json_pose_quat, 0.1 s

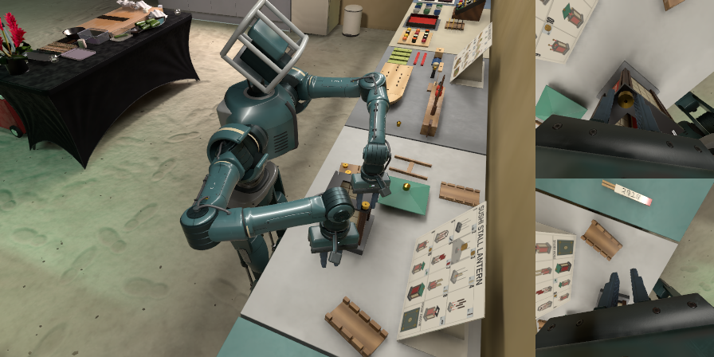R 399 -388 320, -1 1 -100, -86 -51 0, 21. L 432 -65 233, 1 0 -100, -90 -43 -1, 35. Base. Camera 502 -935 1086, -33 67 -66, 91 41 -4
{"right": {"position": [0.399, -0.388, 0.320], "rotation": [0.002, -0.868, 0.496, 0.005], "gripper": 0.021}, "left": {"position": [0.432, -0.065, 0.233], "rotation": [0.002, -0.845, 0.535, -0.005], "gripper": 0.035}, "base": [0.000, 0.000, 0.000]}

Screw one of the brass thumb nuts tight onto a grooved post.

{"left": {"rotation": [-0.001, -0.952, 0.307, -0.003]}}
